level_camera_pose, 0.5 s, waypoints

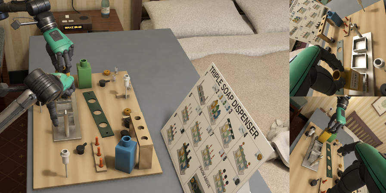R -208 663 916, 8 96 28, -5 -28 96, 96, tips 15 -12 123, 23 106 124, 6 106 125, -10 40 66, -21 39 60. L -262 744 1236, 6 100 2, -69 2 72, 16, tips 14 -29 124, 23 -56 125, 6 -64 125, -10 -43 56, -22 -42 51. Base. Camera 902, 2 56 82, 100 -4 0
R448666479508596528495472596096t500500500i500500500m500500500r500500500l500500500 L435686559506600502431502572016t500500500i500500500m500500500r500500500l500500500 B500500500

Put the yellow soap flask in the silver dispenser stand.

L434687559505600500429504570001t502485496i499505498m500509496
